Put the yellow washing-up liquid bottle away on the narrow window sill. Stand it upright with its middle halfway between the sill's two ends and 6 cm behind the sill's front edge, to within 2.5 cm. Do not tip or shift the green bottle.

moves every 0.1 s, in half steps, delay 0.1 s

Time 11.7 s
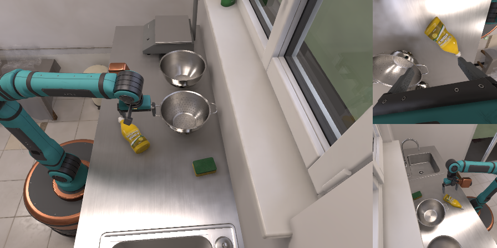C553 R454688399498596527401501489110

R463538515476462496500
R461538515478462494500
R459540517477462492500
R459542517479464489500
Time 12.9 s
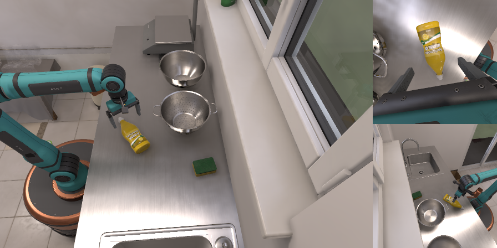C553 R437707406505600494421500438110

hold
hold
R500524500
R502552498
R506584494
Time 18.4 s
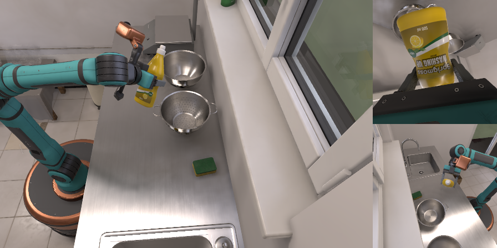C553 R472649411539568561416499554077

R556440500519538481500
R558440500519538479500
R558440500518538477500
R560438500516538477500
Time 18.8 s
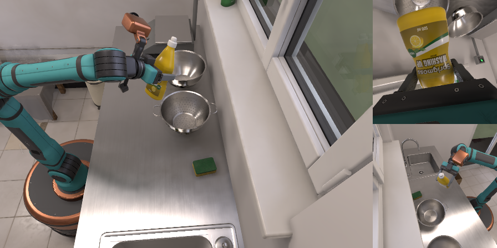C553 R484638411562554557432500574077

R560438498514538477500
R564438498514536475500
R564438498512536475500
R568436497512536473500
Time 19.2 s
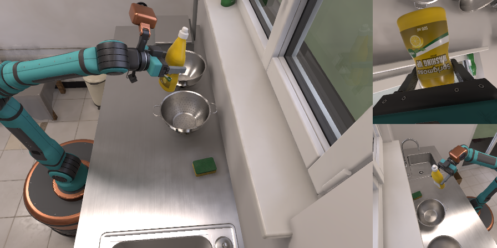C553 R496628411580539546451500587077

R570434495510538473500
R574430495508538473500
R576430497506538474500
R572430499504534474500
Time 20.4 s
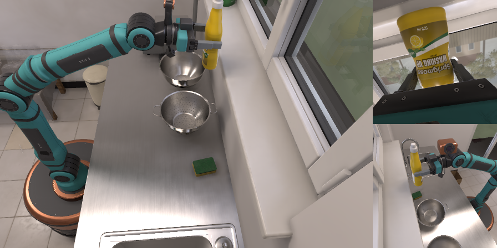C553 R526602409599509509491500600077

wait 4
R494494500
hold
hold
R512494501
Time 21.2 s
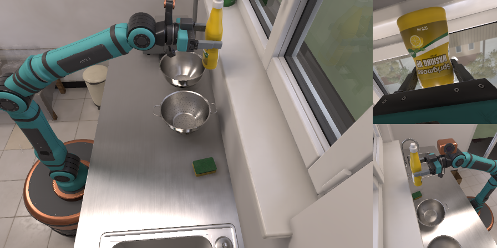C553 R526602410599509509491500600077

R530494502
R554496504
R571496505500502498500
R585494506
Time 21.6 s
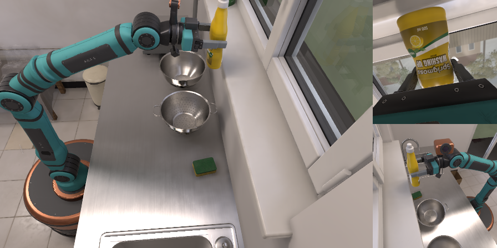C553 R531602410599509509491500600077

R593494508
R583500508
R565506506
R538512503
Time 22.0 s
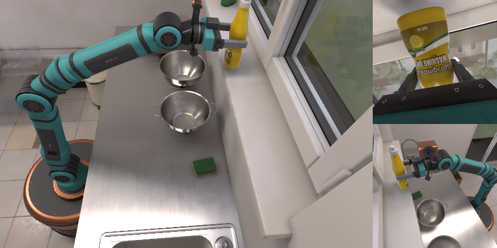C553 R547602411599509508492500600077

R518518501
R506520502
R500516500
R498508500
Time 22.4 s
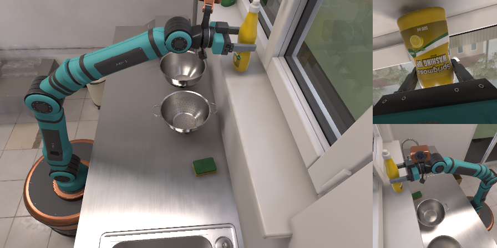C553 R553606412599508508492500600077

R496504500
R496502500
hold
hold
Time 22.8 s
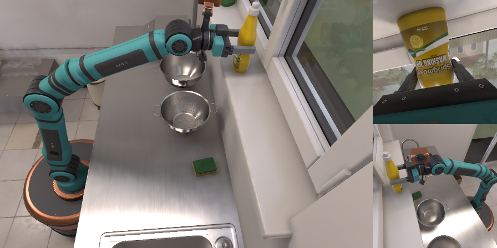C553 R553608412599508508492500600077

R498502500500500502533
hold
hold
hold
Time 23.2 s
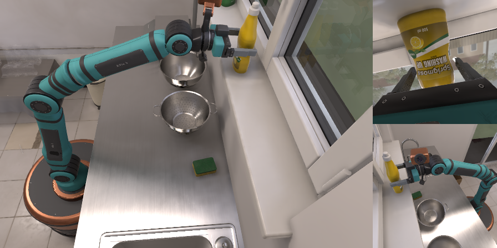C553 R553608412599509508492500600108

R492496499
R476494498
R454492497
R425490495
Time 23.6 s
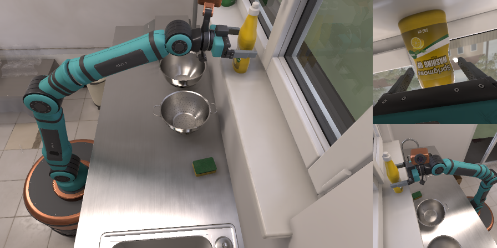C553 R553608412599509508492500600110

R405492492
R389496491
R379498490
R383498492
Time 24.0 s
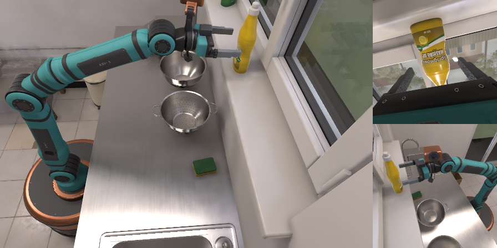C553 R538607410599508508492500600110

R397498491
R421498493
R441498494
R464498496
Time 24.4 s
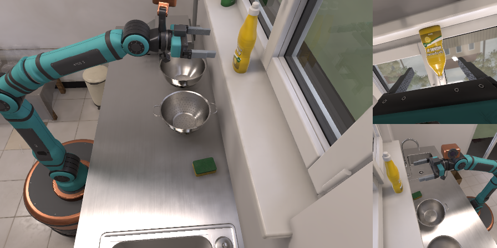C553 R520608409599508508492500600110

R482498499
hold
hold
hold
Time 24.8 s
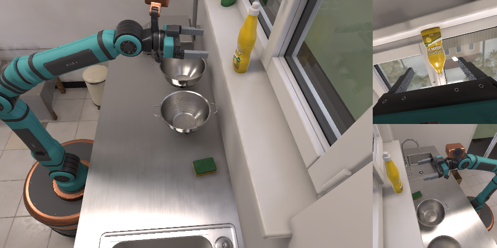C553 R516608409599509508492500600110

hold
hold
hold
hold
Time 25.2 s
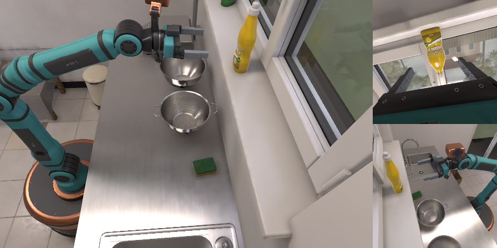C553 R516608409599509508492500600110

hold
hold
hold
hold
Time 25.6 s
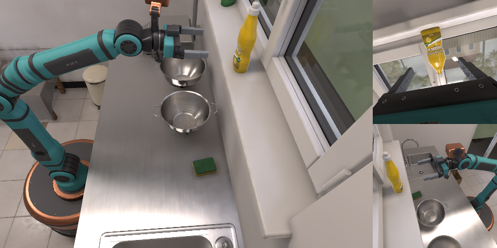C553 R516608409599509508492500600110

done
